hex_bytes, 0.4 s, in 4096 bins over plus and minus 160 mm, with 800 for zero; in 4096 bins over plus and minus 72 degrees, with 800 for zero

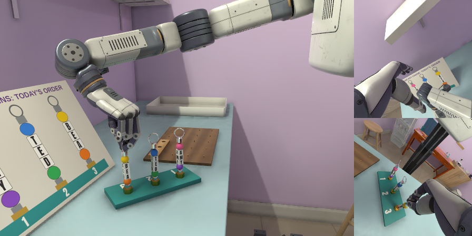R -125 223 602, 0 100 1, 97 0 -23, 0, tips 14 42 124, 24 48 125, 6 51 125, -10 40 64, -21 39 57. L -215 -131 641, 0 100 0, 98 0 -21, 96, tips 15 12 123, 21 -106 124, 4 -106 125, -13 -107 122, -28 -104 102. Camera 364, 0 26 97, 100 2 0

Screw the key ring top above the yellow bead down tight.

8037F480D80B7F7D06FFF8008008008007FC7F27FF7F37FD8028027CD80180D7EA800800800800800800000800800800800800800800800800800800800800800800
